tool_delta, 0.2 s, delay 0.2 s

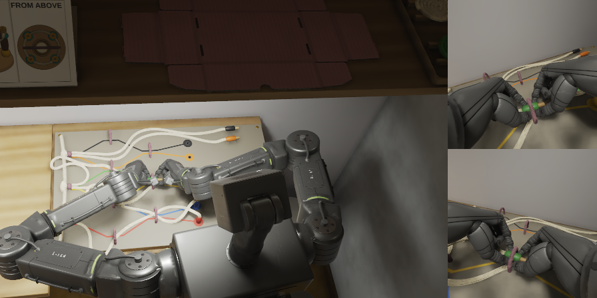R -4 1364 805, -57 82 -6, -10 0 99, 5, tips 13 26 104, 13 50 106, 5 37 57, -8 34 51, -18 33 46. L -29 1362 801, 45 88 12, 25 1 -97, 5, tips 12 -27 104, 13 -52 106, 6 -37 57, -8 -34 51, -18 -33 46. Base. Camera 1385, 12 82 56, 99 -14 0

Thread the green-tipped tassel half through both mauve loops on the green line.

R500500500500500500495t501506498i501492498m500500500r500501499l500501499 L501500500500500500504t500503500i500496500m500500500l500500500
